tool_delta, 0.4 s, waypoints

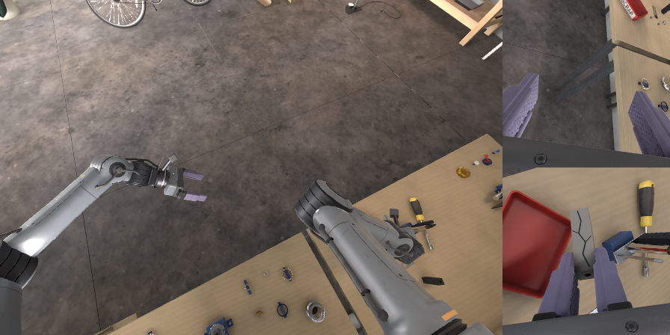R 542 819 101, 43 83 36, 84 -51 16, 20. L -183 711 236, 80 59 0, 28 -38 -88, 94. Base. Camera 972, 0 92 40, 100 0 0

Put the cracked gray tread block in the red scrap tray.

R500442530505506596480 L500500501 B500500500
